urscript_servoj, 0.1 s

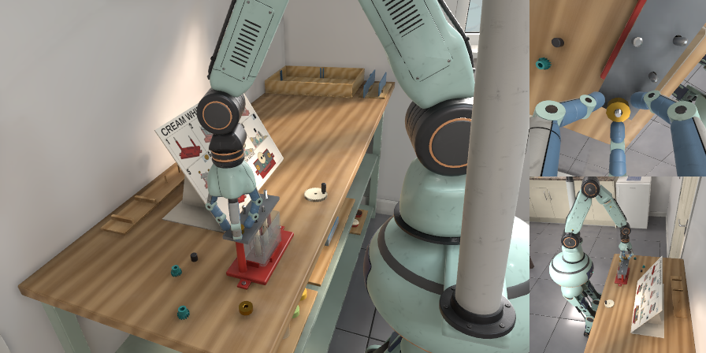R joints -15 18 130 -2 27 -163, 346 94 948, 0 0 -100, -100 1 0, 34, tips 0 -26 147, 22 13 147, -22 12 146. Torso joints 311. Base. Camera 4 651 1421, 38 -79 -49, -91 -40 -7
servoj([-0.2578, 0.3115, 2.2745, -0.0427, 0.4716, -2.8384])
rq_move(193)
set_thumb([0.000, -0.026, 0.147])
set_index([0.022, 0.013, 0.147])
set_middle([-0.022, 0.012, 0.146])
set_torso([0.311])
set_base([0.000, 0.000, 0.0000])

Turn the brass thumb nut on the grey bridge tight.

servoj([-0.2566, 0.3106, 2.2764, -0.0430, 0.4710, -2.9353])
rq_move(194)
